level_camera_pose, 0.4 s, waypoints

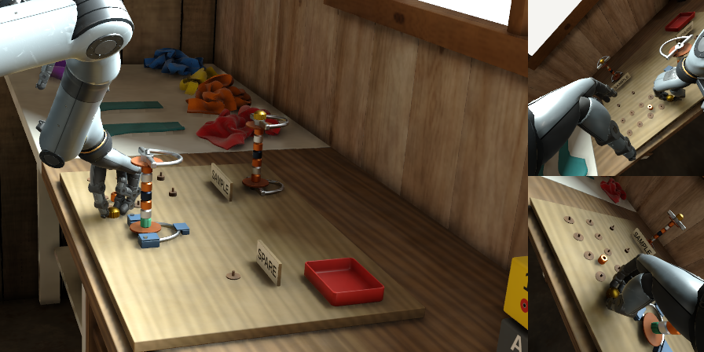R -244 592 1537, -1 100 -1, 64 1 77, 19, tips 17 28 123, 25 65 125, 6 64 124, -14 43 56. L -341 389 1656, -1 100 0, -97 -1 -23, 96, tips 17 13 122, 29 -106 123, 6 -107 125, -18 -107 121. Base. Camera 630, 2 32 95, 100 -7 0
R439648634499600499564501577019t500500500i500500500m500500500r500500500 L415597664499600500403499477096t500500500i500500500m500500500r500500500 B500500500

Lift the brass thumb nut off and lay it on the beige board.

R439647634499600499564501577027t500496500i500505500m500505500
